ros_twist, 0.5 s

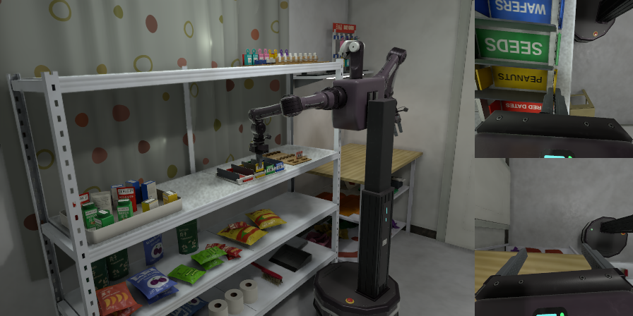R 72 -590 127, -29 -10 -95, -20 98 -4, 110. L 342 483 84, 0 0 -100, -100 1 0, 3. Base. Camera -1055 1798 633, 74 -62 -26, -65 -76 -5

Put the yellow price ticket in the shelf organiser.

right_twist: {linear: {x: 0.000, y: 0.000, z: 0.000}, angular: {x: 0.00, y: 0.00, z: 0.00}}
right_gripper: {position: 0.110}
left_twist: {linear: {x: 0.002, y: -0.003, z: -0.018}, angular: {x: 0.00, y: 0.00, z: 0.00}}
left_gripper: {position: 0.000}
cmd_vel: {linear: {x: 0.000, y: 0.000}, angular: {z: 0.000}}
